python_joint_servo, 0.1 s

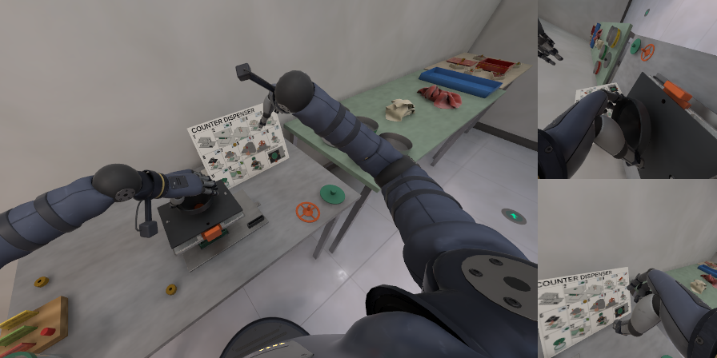R joints 63 39 -43 114 25 -95 82, 626 -205 380, 46 21 -87, 79 -54 29, 43, tips 15 7 124, 15 87 125, 6 44 74, -10 40 66, -22 39 59. L joints 74 43 -80 112 68 -52 -18, 521 57 209, 36 4 -93, -14 99 -1, 96, tips 11 16 121, 22 -111 122, 6 -108 125, -11 -105 121, -28 -100 105. Torso joints 690. Base. Head -21 47. Camera 125 -28 661, 64 -24 -73, -35 -94 0
right.servo_j([1.099, 0.685, -0.751, 1.981, 0.436, -1.654, 1.426])
right.gripper.move(0.043)
right.move_thumb(0.015, 0.007, 0.124)
right.move_index(0.015, 0.087, 0.125)
right.move_middle(0.006, 0.044, 0.074)
right.move_ring(-0.010, 0.040, 0.066)
right.move_little(-0.022, 0.039, 0.059)
left.servo_j([1.292, 0.746, -1.404, 1.959, 1.195, -0.903, -0.311])
left.gripper.move(0.096)
left.move_thumb(0.011, 0.016, 0.121)
left.move_index(0.022, -0.111, 0.122)
left.move_middle(0.006, -0.108, 0.125)
left.move_ring(-0.011, -0.105, 0.121)
left.move_little(-0.028, -0.100, 0.105)
torso.move(0.690)
base.move(0.000, 0.000, 0.000)
head.move(-0.362, 0.818)

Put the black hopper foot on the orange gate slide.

right.servo_j([1.098, 0.684, -0.752, 1.979, 0.435, -1.652, 1.425])
right.move_index(0.014, 0.087, 0.125)
right.move_middle(0.006, 0.044, 0.073)
right.move_little(-0.021, 0.039, 0.059)
left.servo_j([1.288, 0.744, -1.407, 1.951, 1.200, -0.895, -0.337])
left.gripper.move(0.095)
left.move_thumb(0.002, -0.016, 0.124)
left.move_index(0.021, -0.084, 0.129)
left.move_middle(0.005, -0.090, 0.126)
left.move_ring(-0.010, -0.099, 0.123)
